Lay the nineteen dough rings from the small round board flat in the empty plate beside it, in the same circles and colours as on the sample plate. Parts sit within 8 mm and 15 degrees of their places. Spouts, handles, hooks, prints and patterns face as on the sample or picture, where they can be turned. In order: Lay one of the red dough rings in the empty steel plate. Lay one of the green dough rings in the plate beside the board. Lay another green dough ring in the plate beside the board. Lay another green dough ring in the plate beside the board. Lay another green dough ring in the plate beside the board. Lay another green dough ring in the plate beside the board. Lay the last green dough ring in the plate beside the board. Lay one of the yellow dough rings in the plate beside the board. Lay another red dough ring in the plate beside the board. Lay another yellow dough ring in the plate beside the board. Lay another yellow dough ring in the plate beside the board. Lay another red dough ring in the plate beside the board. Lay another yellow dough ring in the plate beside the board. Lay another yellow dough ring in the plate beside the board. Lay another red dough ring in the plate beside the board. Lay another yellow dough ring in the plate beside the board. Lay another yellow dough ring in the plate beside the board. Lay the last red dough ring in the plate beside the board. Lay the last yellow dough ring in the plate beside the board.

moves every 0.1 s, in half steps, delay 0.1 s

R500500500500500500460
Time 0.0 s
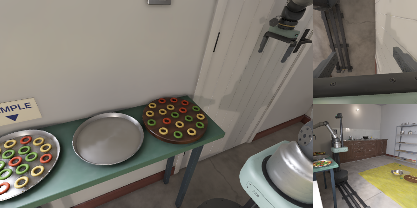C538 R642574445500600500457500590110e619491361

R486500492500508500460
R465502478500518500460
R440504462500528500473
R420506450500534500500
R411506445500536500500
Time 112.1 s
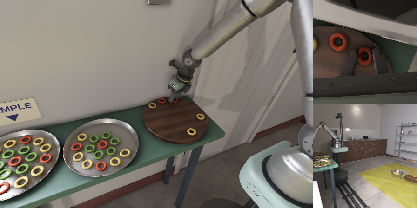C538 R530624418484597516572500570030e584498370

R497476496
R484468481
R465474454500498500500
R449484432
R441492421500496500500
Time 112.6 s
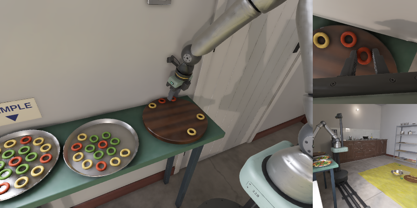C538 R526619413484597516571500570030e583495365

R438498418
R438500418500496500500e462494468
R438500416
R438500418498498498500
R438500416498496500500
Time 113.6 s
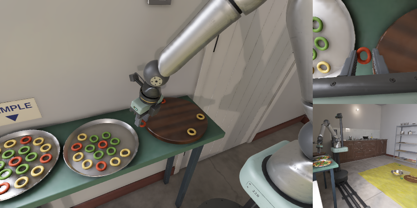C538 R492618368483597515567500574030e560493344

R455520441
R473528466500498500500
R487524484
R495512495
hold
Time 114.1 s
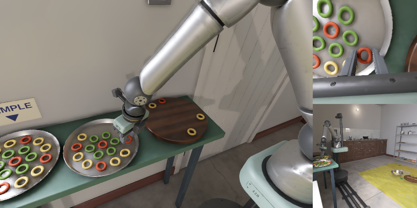C538 R482624355484598515565499576030e550498339

hold
hold
R500516500
R500530500
R500522500
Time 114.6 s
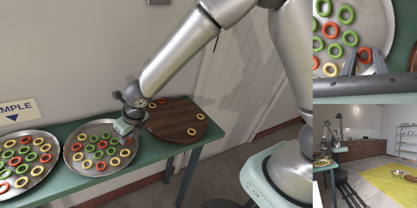C538 R482627355483597515565500576030e549499339

R502506500
hold
hold
R500500500500500500507
hold
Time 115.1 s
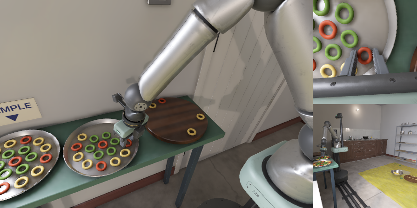C538 R482628354483597515565500576030e548500339

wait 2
R500498500
R500484500
R504468501
R527460505498510498500
R555460510495522497500
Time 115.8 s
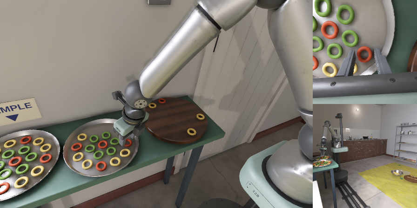C538 R482625355483597515565500576037e550498339

R574472517493528495500
R587488519493530493500
R593496520493532493500
R595498519493534493500e546478506
R595500519491534494500
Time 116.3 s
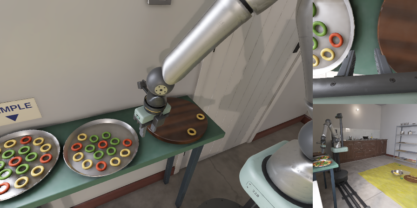C538 R503618359491599512583500556037e563490338

R593502520491534496500
R593502520491534496500
R593502520491532496500
R589504518491532498500
R582506517491532498500
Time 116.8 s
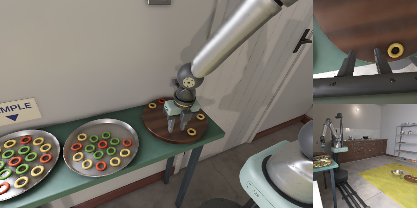C538 R529619364498600506596500527037e576485339

R561512513491524498500
R538516507494516499500
R517510503
hold
hold
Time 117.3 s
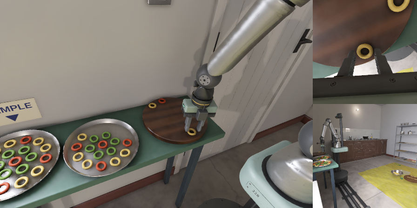C538 R543621367499600500600501508037e580484341

hold
hold
R500514500500500500505
R500524498
R500518498
hold
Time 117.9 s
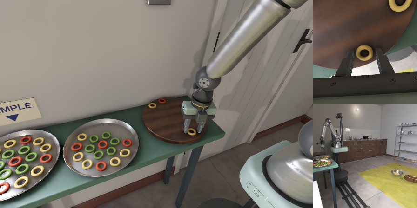C538 R543625367500600500600500508042e578486343

hold
hold
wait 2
R500500500500500500488
hold
hold
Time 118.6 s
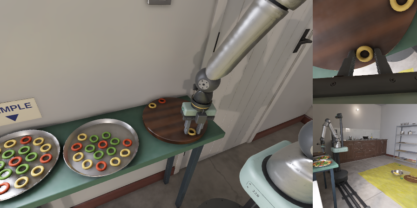C538 R543625367500600500600500508030e578486343

hold
R498492500
R496476501
R478468500500504500500
R447472498500510500500
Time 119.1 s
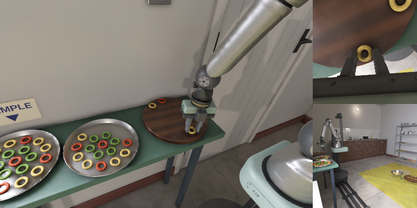C538 R542621367500600500600500507030e579485342

R420482494500514498500e474510501
R408492495500516500500e459518510
R402496496500518500500e449522509
R400498496500518500500e445524508
R402500496500518500500e445526508
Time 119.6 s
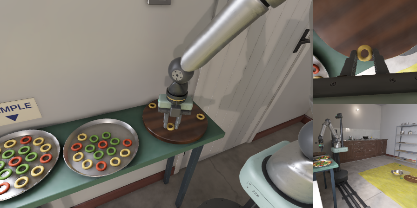C538 R519618366501600500600499493030e571488341

R402502496500518502500
R402502496500518502500
R402502496500518500500
R404508495500518500500
R410516496500518502500
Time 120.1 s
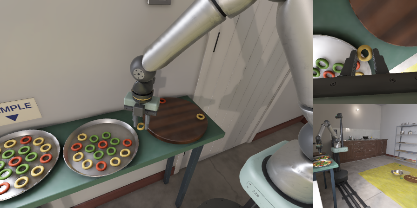C538 R491618364501600500597499475030e555496343

R430524497500516502500
R459530497500512502500
R482524499
R494510501500502500500
hold
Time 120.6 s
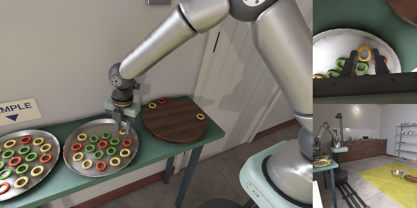C538 R478624364500600500594500465030e543506343

hold
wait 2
R502518500
R502532500e490514512
R500524500
R500506500
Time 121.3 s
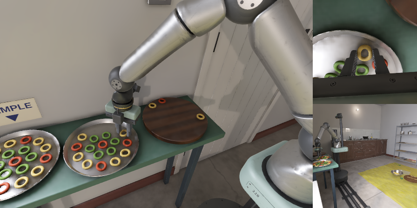C538 R478628364500600500594500465030e541508344

hold
hold
R500500500500500500507
hold
hold
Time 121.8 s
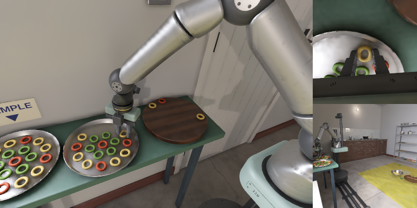C538 R478629364500600500594500465037e541508344

hold
R500498500
R500484500
R503470504500498500500
R514460522502492500500
R526458542504484499500
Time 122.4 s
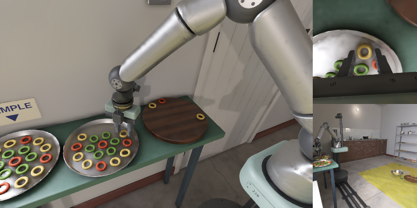C538 R478626364500600500594500465037e543506344

R539468560506478499500
R546484571506474499500
R549494576506474499500
R551500576506474499500
R551500576506474499500e533496535
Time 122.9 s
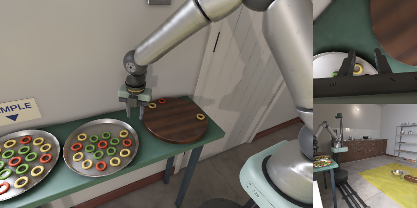C538 R490619383500600505599500488037e553501350

R550502574506474499500e533498535
R548504573508474499500e530498531
R543506567508476501500
R531510549504480501500
R520514529502486500500
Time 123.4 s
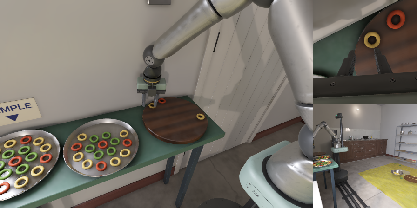C538 R502619401499599511599500510037e560501358

R508510513
hold
R500500500
hold
R500502500500500500505
R500512500
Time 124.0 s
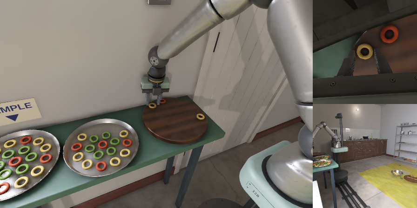C538 R505621405498599512599500516037e561502360

R500522500
R500518498
hold
hold
hold
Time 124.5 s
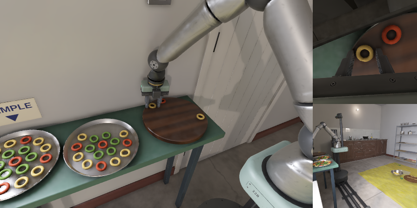C538 R505625404498599512599500516042e559503361

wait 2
R500500502500500500488
hold
R500500500
hold
R500492498
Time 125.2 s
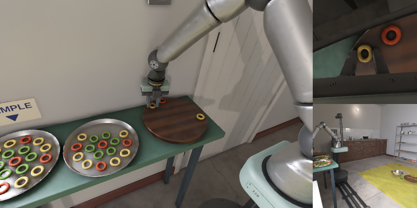C538 R505625405498599512599500516030e560503361

R498478498
R485470486
R465472466
R448480449
R438490440
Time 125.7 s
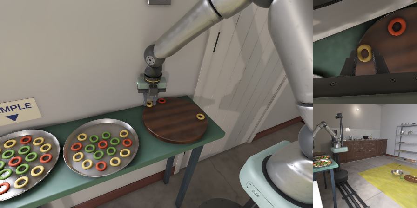C538 R498618398498599512599500516030e558501356

R434498437
R433500435e465512476
R434500437e465514478
R434504437e463518476
R434508439e461520475
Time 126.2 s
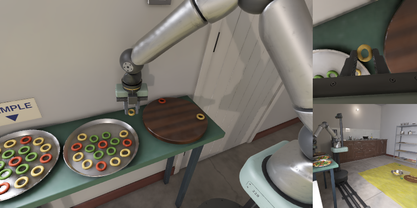C538 R482618382498599512599500516030e550503350

R441516444e459524477
R453522456e465524484
R473528474
R488524490
R495512497
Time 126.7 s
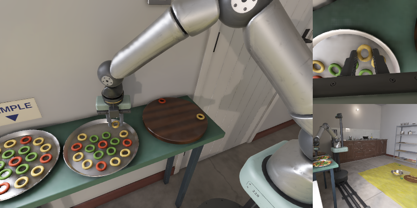C538 R469624371499599512599500516030e539510345

hold
hold
R502516500
R502530500
R500524500
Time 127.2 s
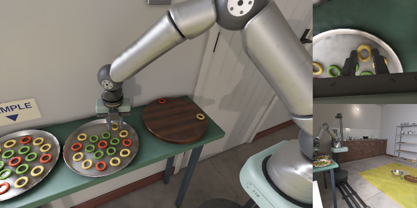C538 R469627370498599512599500516030e539511345

hold
hold
R500500500500500500507
hold
hold
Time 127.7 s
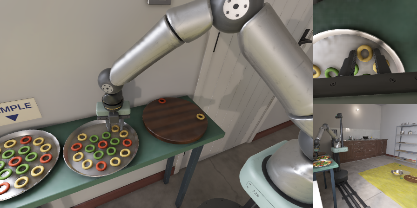C538 R469629370498599512599500516037e537512345

hold
R500498502
R500484502
R503468504
R520458519504496501500
R542460539506494501500
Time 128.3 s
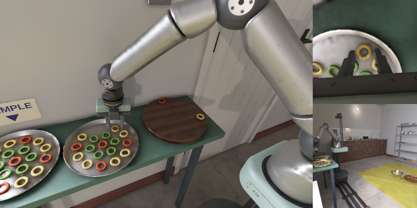C538 R471623372498599513598500518037e541509345

R559472556506492501500
R567486567509490502500e549470522
R570494569509488502500
R572498570509488502500
R572502570508488501500
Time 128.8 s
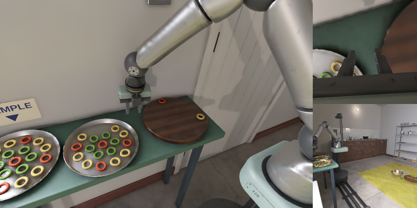C538 R489619390494598520596501527037e553500349

R572500570508490501500
R570500569509490502500
R570500569509488502500
R567504567509490502500
R562504560509490502500
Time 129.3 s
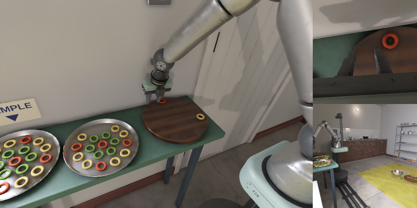C538 R507619407490596526593500536037e562497354

R547508544507492503500
R530512529505496503500
R513510514502498502500
hold
hold
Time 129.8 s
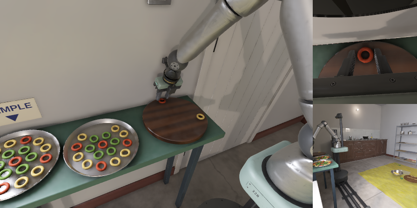C538 R516621416486594530591500541037e567497358

hold
R500512500500500500505
R500522502
R500518502
hold
hold
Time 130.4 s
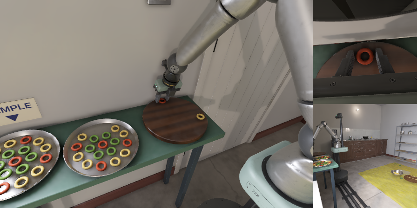C538 R516624416486594530591500541042e565498359

hold
hold
hold
R500500500500500500488
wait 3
R498492498
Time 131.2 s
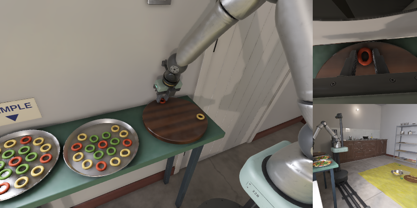C538 R516624416486594530591500541030e565498359

R495476495e516490497
R476468482
R451474464
R427486446
R417494438
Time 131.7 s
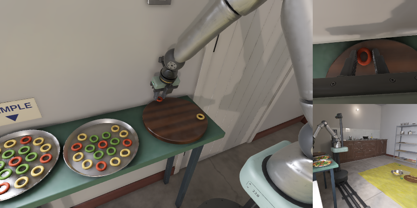C538 R510619412486594530591500541030e565496356

R415498434
R411498435
R411500437e455518476
R413502435
R413500437
